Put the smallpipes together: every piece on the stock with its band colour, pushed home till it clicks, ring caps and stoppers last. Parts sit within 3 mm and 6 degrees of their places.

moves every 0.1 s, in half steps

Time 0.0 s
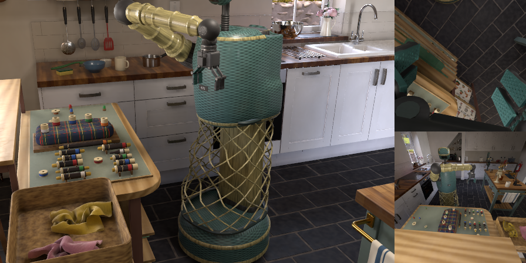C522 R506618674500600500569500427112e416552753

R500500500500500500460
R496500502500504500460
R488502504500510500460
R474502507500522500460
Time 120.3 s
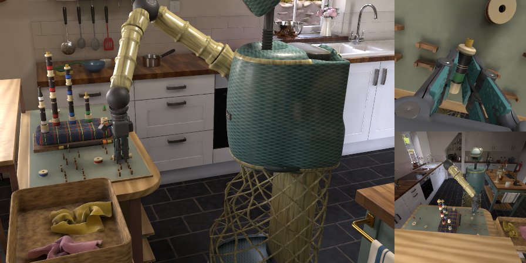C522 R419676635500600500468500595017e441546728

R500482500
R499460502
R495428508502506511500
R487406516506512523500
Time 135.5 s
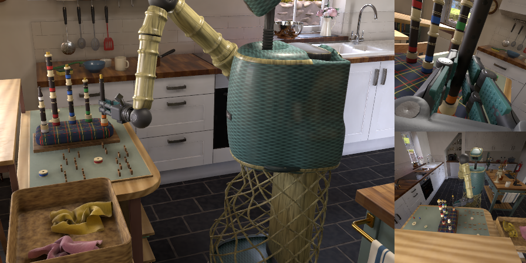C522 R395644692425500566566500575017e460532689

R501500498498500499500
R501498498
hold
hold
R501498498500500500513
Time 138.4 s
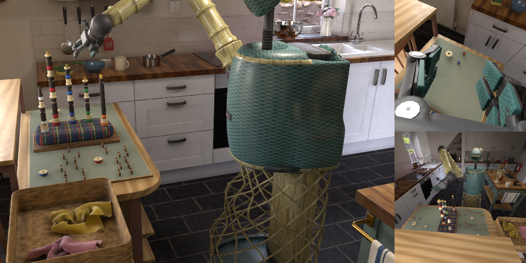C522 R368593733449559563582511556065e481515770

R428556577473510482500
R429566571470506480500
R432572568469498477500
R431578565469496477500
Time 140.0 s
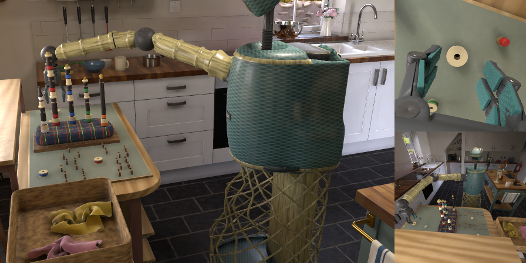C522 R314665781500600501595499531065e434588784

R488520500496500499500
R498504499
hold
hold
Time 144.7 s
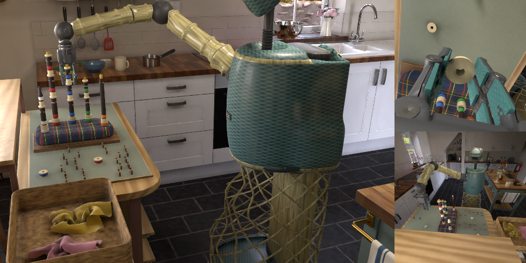C522 R346628744499600500595501532037e454555794

R565430423
R565428423
R566430426
R566430426
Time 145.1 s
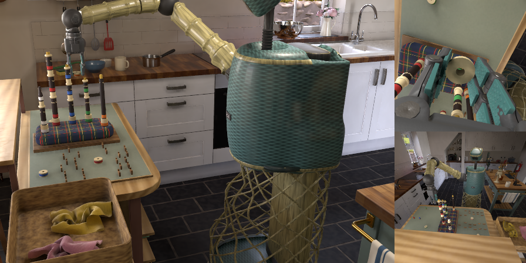C522 R360613727499600500595501532037e461544792

R565432423
R567434420
R570444419
R571454417
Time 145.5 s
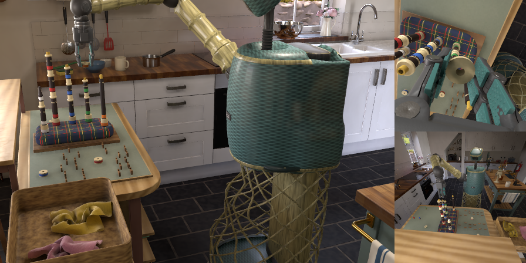C522 R375599711499600500595501532037e467535788

R568474422
R561490430
R551500440
R542506451
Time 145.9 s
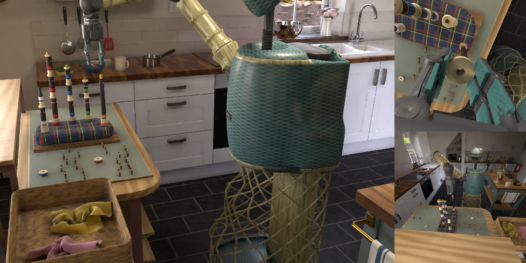C522 R389595695500600500595500532037e471528783

R531510463
R522512474
R514512483
R509508489
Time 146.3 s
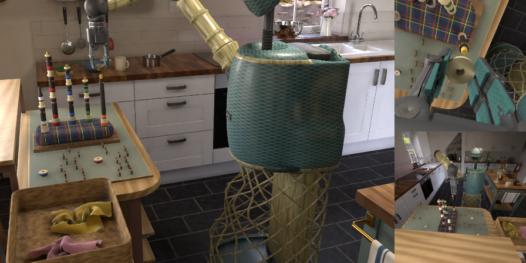C522 R394598689500600500595500532037e471527780

R507504493
R503502495
R502502497e496504502
Re496504502
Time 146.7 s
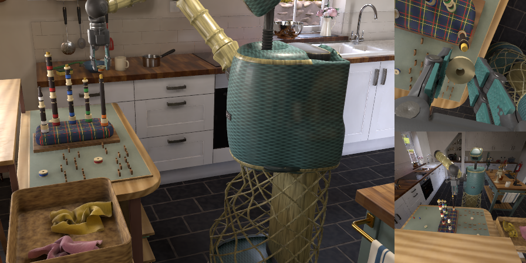C522 R395599688500600500595500532037e471527780

R500500500
hold
hold
hold
R500502500
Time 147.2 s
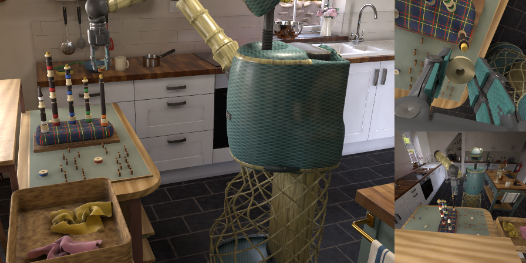C522 R395599688500600500595500532037e471527780

hold
hold
hold
R496504514
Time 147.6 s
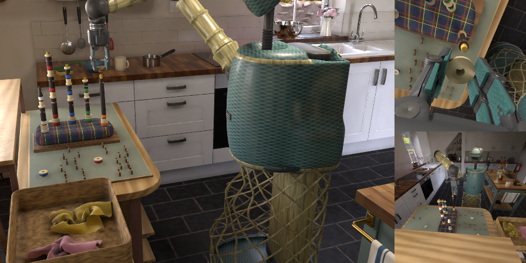C522 R395599689500600500595500532037e470527780

R491508525
R491512528501500498500
R494516520
R497518508
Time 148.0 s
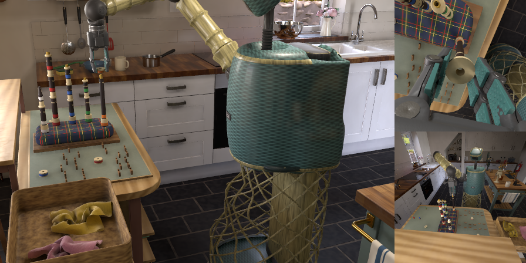C522 R393602694501600500595499532037e470529784

R500516500502500501500
R501510498
hold
hold
hold
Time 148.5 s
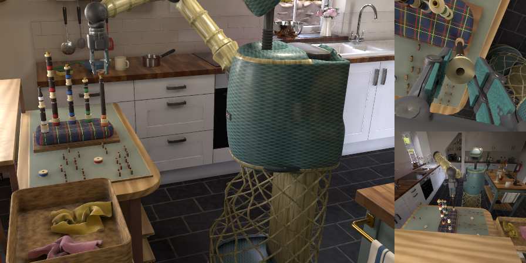C522 R393604694500600501595499532037e470530784

R500504500
R500512500
R500518500
R500518500
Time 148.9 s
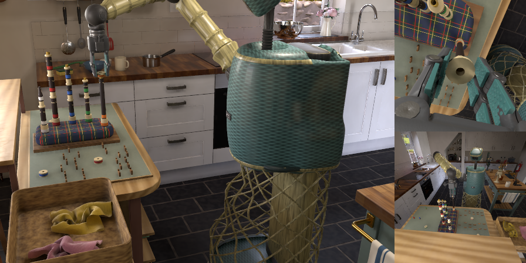C522 R393607694500600501595499532037e469530784

R500520500
R500522500
R500520500
hold
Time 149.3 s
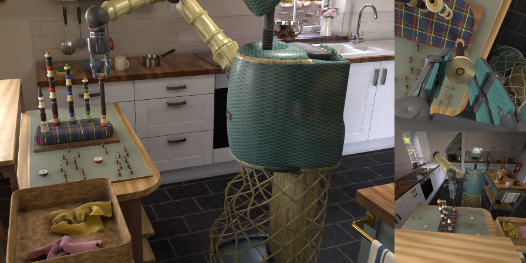C522 R393608694500600501595500532037e469531784

hold
R498506499
R500500500
R500498500
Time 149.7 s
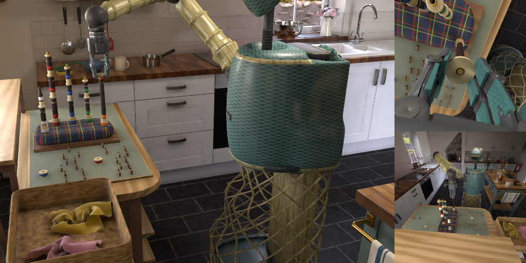C522 R393608694500600500595499532037e469531784

hold
hold
R501498498500500500517
hold
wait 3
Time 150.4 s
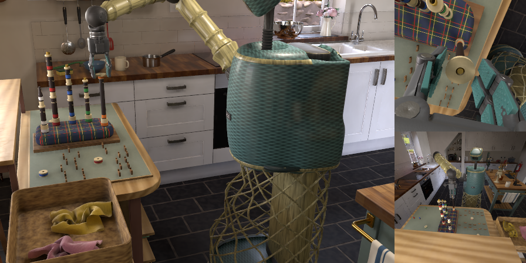C522 R393608694500600500595500532055e469530784

hold
hold
hold
R499482502
R494466506497498498500
